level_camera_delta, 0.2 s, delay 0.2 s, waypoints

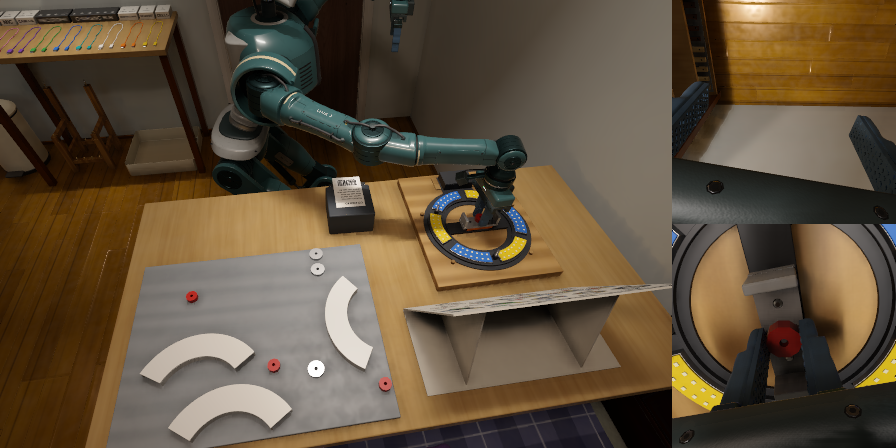R 386 729 655, 0 100 0, -19 0 98, 25. L 192 526 1228, 0 100 0, 6 0 100, 110. Base. Camera 792, 1 76 65, 100 -1 0

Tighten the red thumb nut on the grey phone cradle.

R500500500500475500507 B500500500
